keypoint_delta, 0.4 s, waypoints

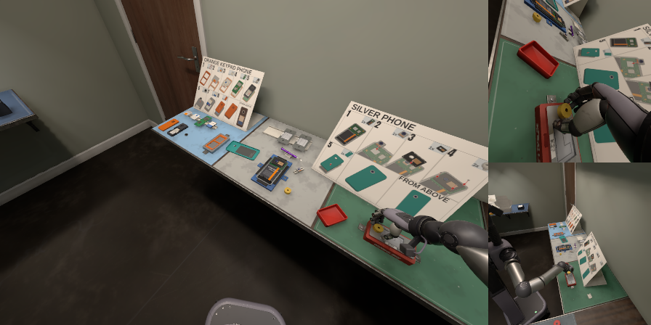R 421 541 220, 0 100 -2, -10 2 100, 32, tips 13 17 104, 18 61 105, 3 61 105, -10 62 102. Base. Camera 586, 0 73 68, 100 0 0

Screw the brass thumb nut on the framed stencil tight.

R501498501546501530456500479t500500500i500500500m500500500r500500500 B500500500
